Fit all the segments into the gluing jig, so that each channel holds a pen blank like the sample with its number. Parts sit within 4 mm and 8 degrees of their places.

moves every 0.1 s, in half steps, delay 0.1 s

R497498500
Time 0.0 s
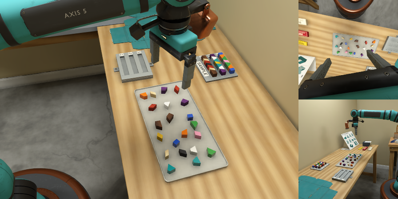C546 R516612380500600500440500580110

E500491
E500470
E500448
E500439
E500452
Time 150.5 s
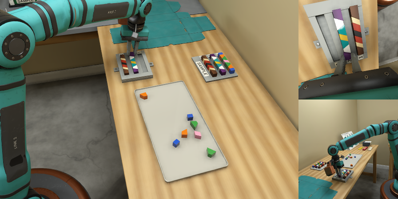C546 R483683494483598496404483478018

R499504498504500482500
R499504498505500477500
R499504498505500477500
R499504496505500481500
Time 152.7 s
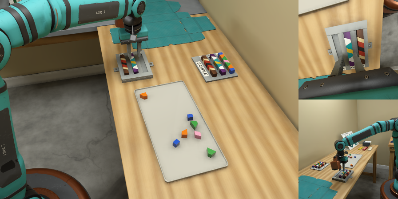C546 R489676476500600501405500469029

R561490335498476499500
R561492333498476499500
R561496330498478499500
R560498332498478499500
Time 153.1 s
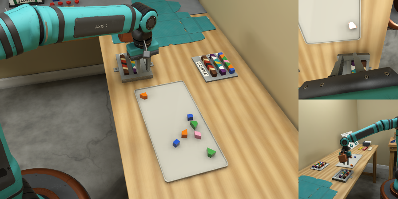C546 R499675449500600500410500456029

R560500331498476499500
R561502333498476499500
R563504333498476499500
R561508333498478499500
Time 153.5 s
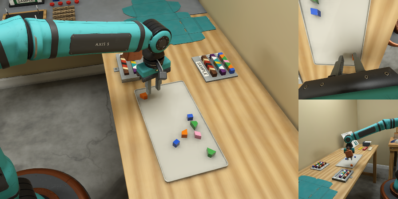C546 R509675422500600501417500445029

R562508332498478499500
R560512334498478499500
R557514342498478499500
R552516357498480499500
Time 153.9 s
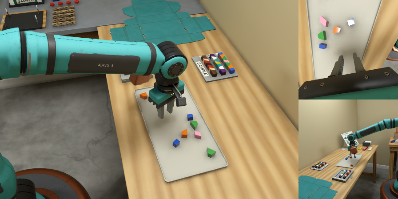C546 R518677398500600501423500436029

R542520388498484499500
R531524420497488500500
R516518454
R507510479
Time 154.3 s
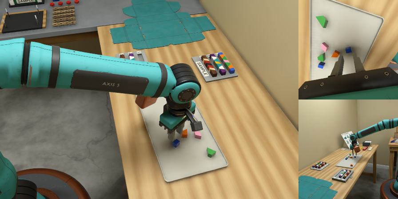C546 R525681380500600501430500429029

hold
hold
hold
hold
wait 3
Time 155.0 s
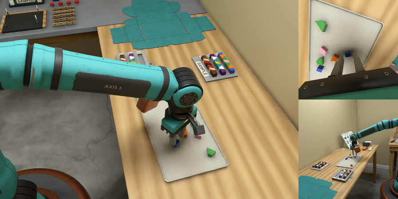C546 R525681379500600500430500429029

R497498503
R496498504
hold
hold
hold
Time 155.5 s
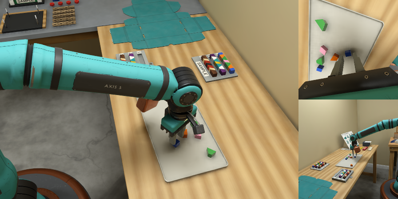C546 R525681379500600500430500429029

R499508499
R499518499
R499526499
R497526500
R499520501
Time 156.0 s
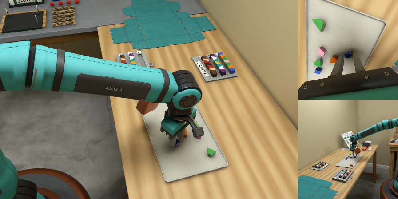C546 R525685379500600500430500429029

hold
hold
R497500500
R497498500501500499485
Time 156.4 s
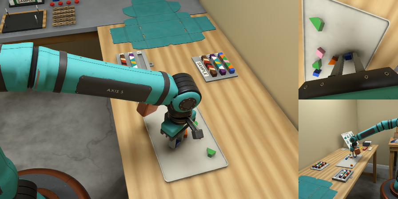C546 R525687379500600500430500429029

hold
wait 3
R499498499500500500495
hold
hold
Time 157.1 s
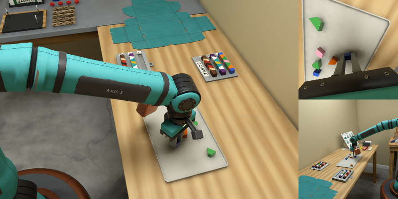C546 R525687379500600500430500429018

hold
R497468500
R496442504
R490432524500504500500
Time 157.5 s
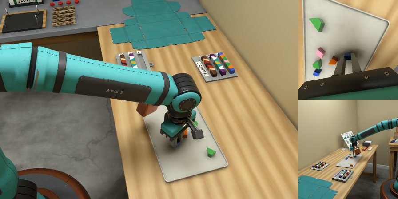C546 R525685379500600500430500429018

R482444554501510499500
R470462595503518497500
R460472629504524493500
R452478655507526493500
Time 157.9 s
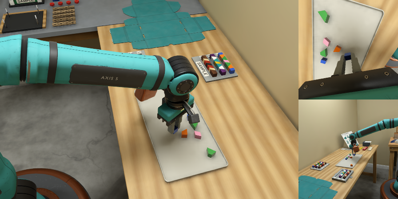C546 R522677389501600501426501433018

R450484665507528492500
R448488671508528493500
R447492670508530493500
R446496671508530491500
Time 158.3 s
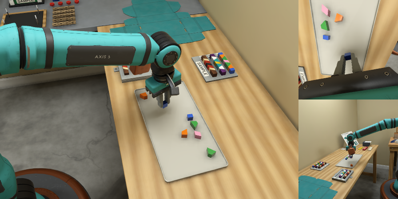C546 R514674419506600503415507448018

R447498671506530490500
R447502670506530489500
R448506668506530492500
R452510658506528492500
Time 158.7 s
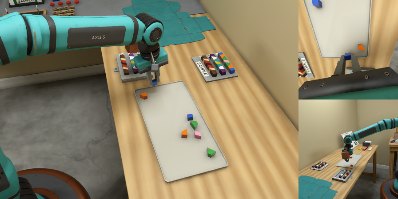C546 R506674443512599504409512461018

R456514644505526493500
R465520613505520493500
R473526582504514495500
R484520545
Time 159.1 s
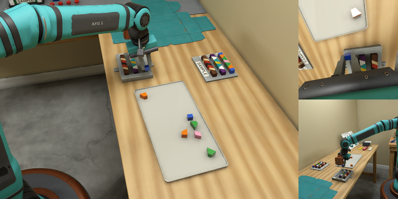C546 R500677465516599504405517475018

hold
hold
hold
hold
hold
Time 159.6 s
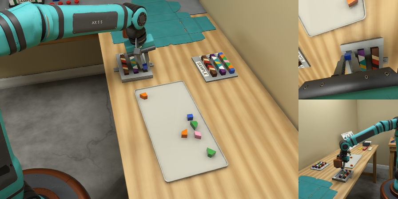C546 R498679469517598504404518477018

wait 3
R501498496
hold
hold
R500496498
hold
hold
R499500498
R498504500
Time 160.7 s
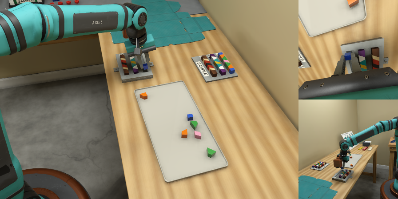C546 R499679469517598504404518477018

R498508501
R500510502
R500512500
R500512498
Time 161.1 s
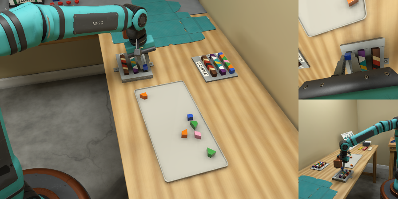C546 R498681470517598504404518477018

R499510498
R497508497
R497506497499500504500
R497504497498500510500
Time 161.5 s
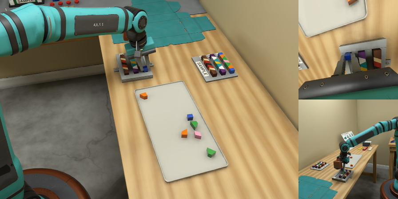C546 R498683469517598504404518477018

R500504498496500517500
R502506499494500523500
R502506499494500525500
R500506498495500519500
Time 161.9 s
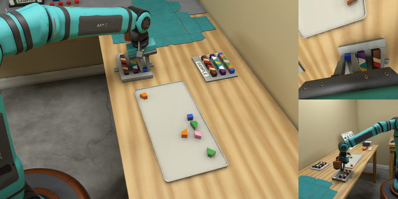C546 R498684469508600502403508477018

R500502498497500514500
hold
hold
hold
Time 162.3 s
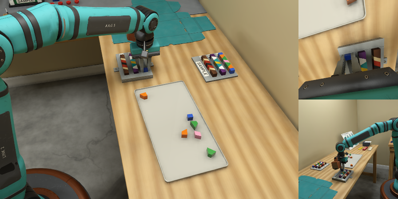C546 R499685469500600500403500476018

R499498498500500500510
R499498498500500500508
hold
R500498498
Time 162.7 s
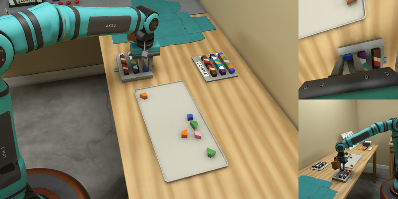C546 R499685469500600500403500477026

hold
hold
R499474498
R499454494500500498503
R508444477500502498500
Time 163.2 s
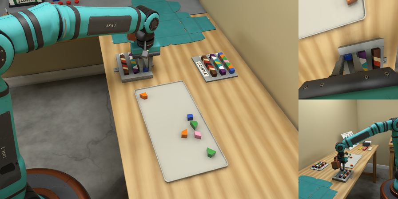C546 R499684469500600500403500477026

R518452451500504500500
R535468416500508500500
R550478384500512500500
R558482361500514500500
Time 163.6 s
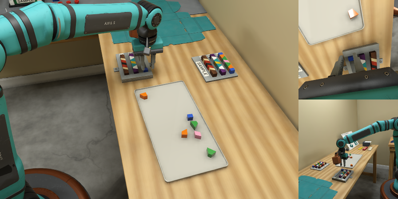C546 R503676458500600500402500480029

R561486351500514500500
R562492349500514500500
R564496346500514500500
R563500345498514500500
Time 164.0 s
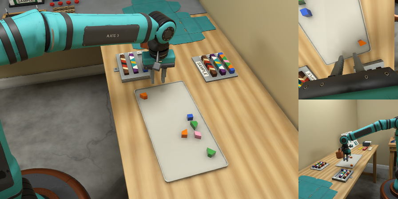C546 R512675438500600501401500487029

R563504347498514500500
R562508348498514498500
R563512349498514498500
R559516356498514500500
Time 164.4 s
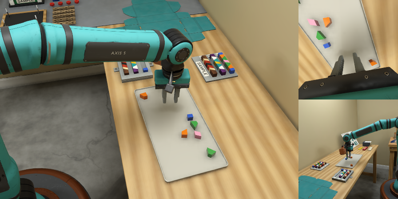C546 R524676410500600501400500496029

R554518368498512500500
R543524397498510500500
R528526426
R516522458
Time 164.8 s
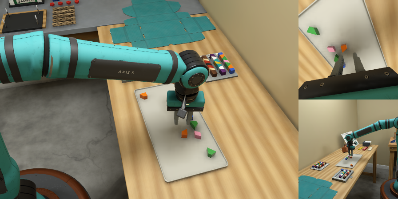C546 R531679393499600501400499502029

R506512480498502498500
hold
R498498500
hold
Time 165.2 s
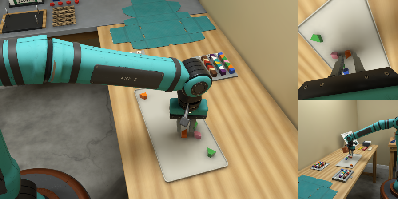C546 R533681389500600500400500503029

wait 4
R496496502
hold
hold
hold
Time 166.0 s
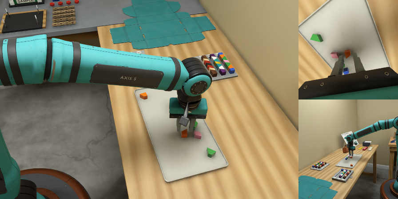C546 R532681389500600500400500503029

hold
R498510500
R498520500
R500528500
R500526500
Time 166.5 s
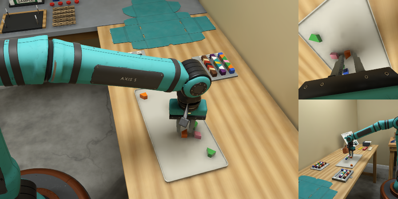C546 R533684389500600500400500503029

R500518500
R498510500
hold
hold
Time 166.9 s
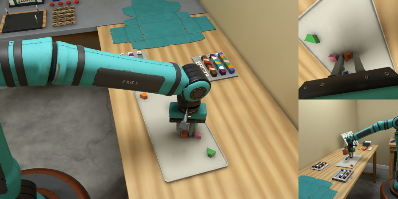C546 R533687389500600500400500503029

hold
R498498500500500500485
hold
hold
hold
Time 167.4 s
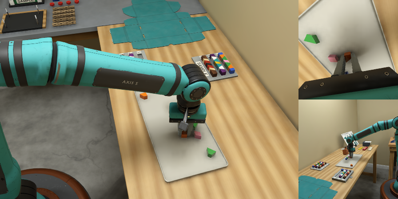C546 R533687389500600500400500503018

R498498500500500500495
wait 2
R498470500
R496444504
R489432522500498498500
R477442549500496496500
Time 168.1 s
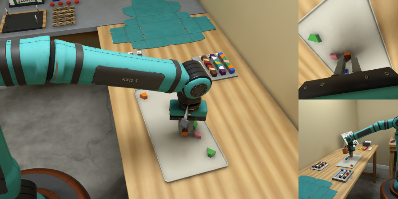C546 R532681390500600500400500503018

R460460589500492494500
R448472621500488492500
R438478645502486492500
R433484654502486492500
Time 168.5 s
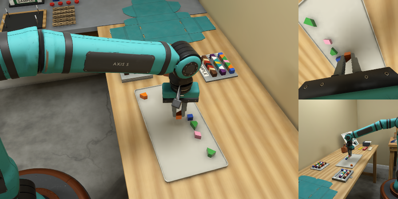C546 R525675407504600499400504497018

R432486658502486492500
R430490659502486490500
R431494660503486490500
R430498661503486490500
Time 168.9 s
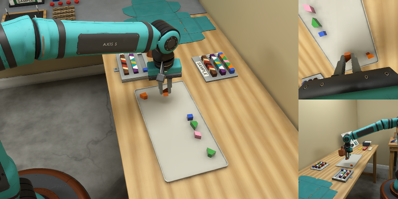C546 R515674432509600500401509489018

R431504660503486490500
R432508659503486492500
R436510650503486492500
R441514636503488492500
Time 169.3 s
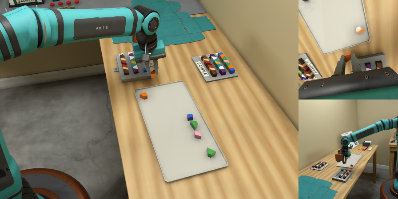C546 R505675455514599501402514483018

R454520607503490494500
R466526575503492496500
R483520541
R492510519
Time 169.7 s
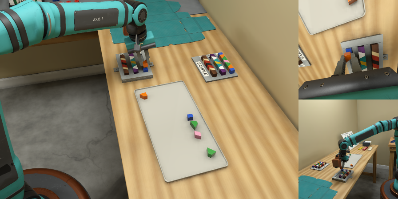C546 R498678472517599503404517477018

hold
R498498500
hold
hold
hold
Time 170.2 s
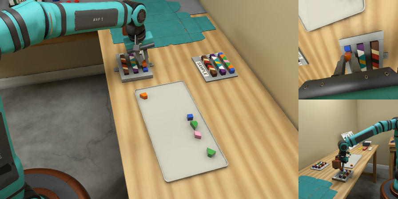C546 R497679474517599504404517477018

hold
hold
R501498496
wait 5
R499502498
R499506498
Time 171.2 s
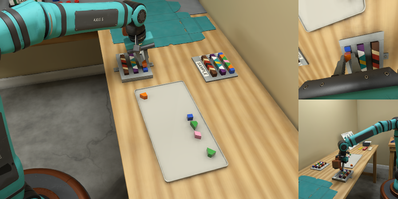C546 R497679474517599504404517477018

R500510498
R500510498
R500512498
R499510498
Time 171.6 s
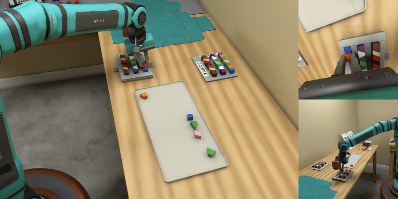C546 R498681474517599504404517477018

R497508497
R495504497500500502500
R497504497498500510500
R501504496498500518500
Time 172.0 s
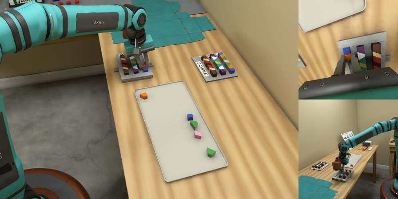C546 R497683474516599504404516477018

R503506497494500523500
R505506497494500523500
R503504497495500519500
R503504497
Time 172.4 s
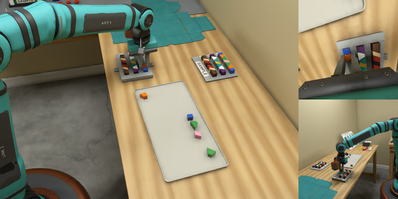C546 R498684474504600501403504477018

R501500496499500506500
hold
hold
hold
hold
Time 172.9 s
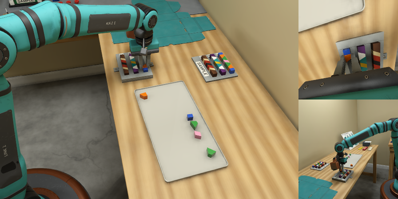C546 R498685474500600501403500477018

R500498498498500500510
R500498498498500500508
hold
R499498498
hold
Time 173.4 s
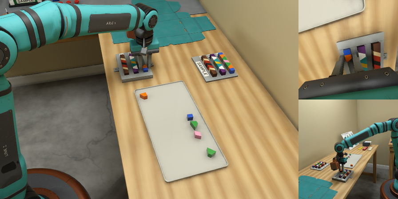C546 R498685473500600500403500477026

hold
hold
R500476498
R501458496502500500503
R511448478502498500500
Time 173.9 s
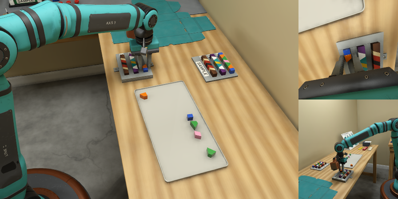C546 R498682473500600500403500477027

R525454455500496500500
R546466421500494500500
R563474394500492500500
R574482372500490500500
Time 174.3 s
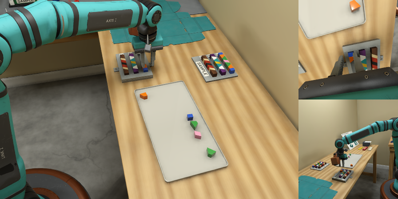C546 R502677466500600500403500475029

R580488364500488500500
R582494359500488500500
R583496358498488499500
R582500359498488499500
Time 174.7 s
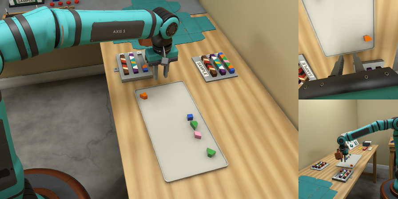C546 R515675444499600501405500468029

R583504359499488497500
R583508360499488497500
R584510361498488499500
R579514368498488499500
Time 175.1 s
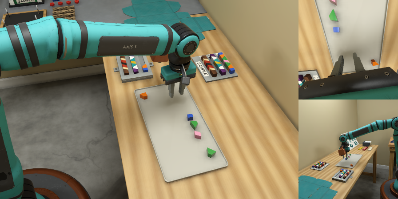C546 R529676422500600501408500462029

R571518380498490499500
R555524406498492499500
R538526432498494499500
R523522462
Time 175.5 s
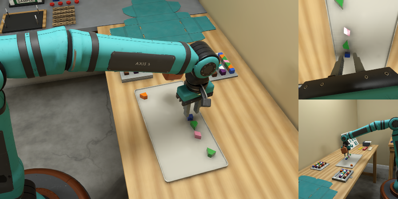C546 R540679403499600501410500457029

R509512482
hold
hold
hold
hold
